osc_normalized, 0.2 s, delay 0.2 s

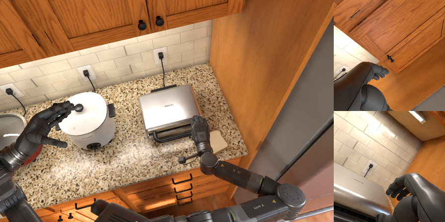R 455 -323 166, 68 2 -73, 72 -14 68, 42, tips 15 19 124, 21 75 125, 4 76 125, -12 77 122, -28 79 110. L 320 73 642, -18 -98 8, -98 17 -11, 96, tips 15 12 123, 21 -106 124, 4 -106 125, -13 -107 122, -28 -104 102. Camera -79 -167 1232, 52 -5 -85, -23 -97 -9

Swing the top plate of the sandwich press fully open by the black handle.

[-0.037, 0.039, -0.086, -0.067, -0.009, 0.021, 0.09, 0.000, 0.000, 0.000, 0.000, 0.000, 0.000, 0.000, 0.000, 0.000, 0.000, 0.000, 0.000, 0.000, 0.000, 0.000, -0.001, 0.002, 0.000, 0.000, 0.000, 0.000, -1.00, 0.000, 0.000, 0.000, 0.000, 0.000, 0.000, 0.000, 0.000, 0.000, 0.000, 0.000, 0.000, 0.000, 0.000, 0.000]
